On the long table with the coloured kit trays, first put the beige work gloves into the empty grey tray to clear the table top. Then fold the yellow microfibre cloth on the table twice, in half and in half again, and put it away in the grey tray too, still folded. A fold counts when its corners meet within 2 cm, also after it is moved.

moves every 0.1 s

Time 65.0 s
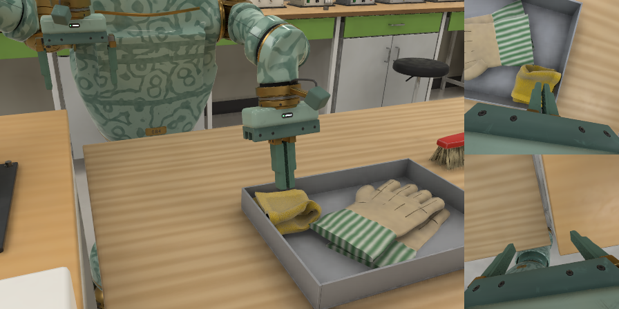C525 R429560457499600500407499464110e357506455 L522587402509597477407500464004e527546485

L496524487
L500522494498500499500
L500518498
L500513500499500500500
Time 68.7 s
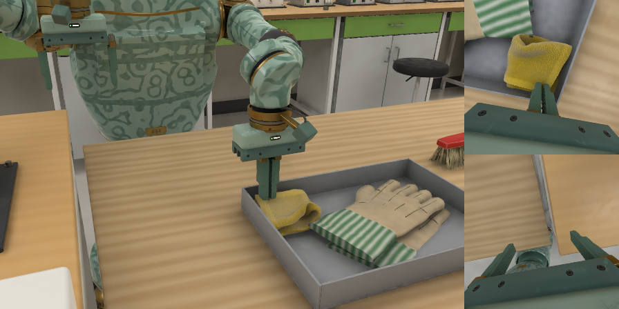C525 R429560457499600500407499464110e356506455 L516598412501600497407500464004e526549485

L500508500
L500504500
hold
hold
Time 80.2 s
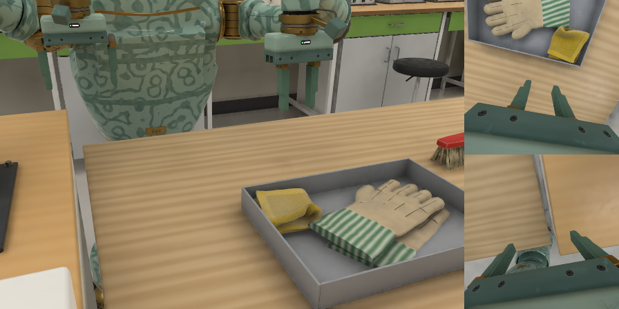C525 R429560457499600500407500464110e356506455 L530565439503600493406500465056e556537503

L500490523500499500538e516485519
L500493517
L499496509501500501500
hold
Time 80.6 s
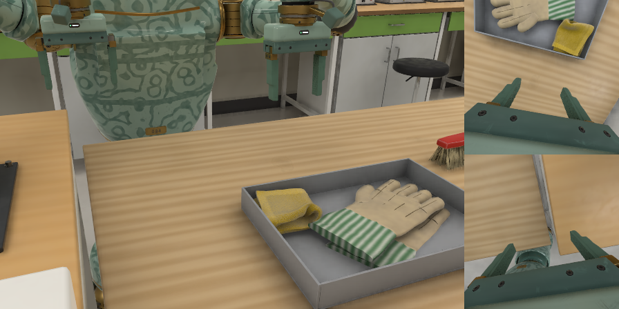C525 R429560457500600500407500464110e356506455 L530562444503600493407500464080e561532508

hold
L500499501
hold
hold
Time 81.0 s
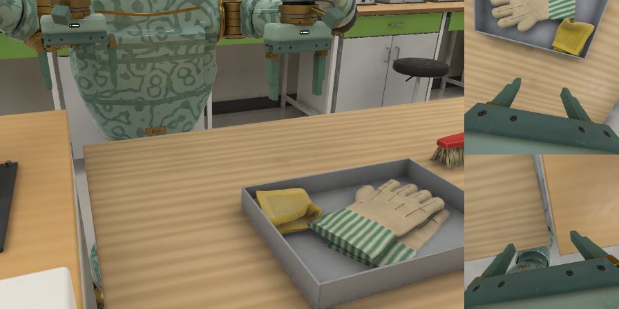C525 R429560457499600500407499464110e356506455 L530562445502600494407500464080e561532508

hold
hold
hold
hold
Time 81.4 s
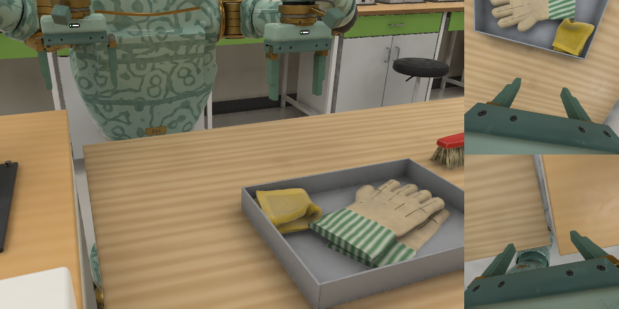C525 R429560457499600500407499464110e357506455 L530562444502600494407500464080e561532508

done
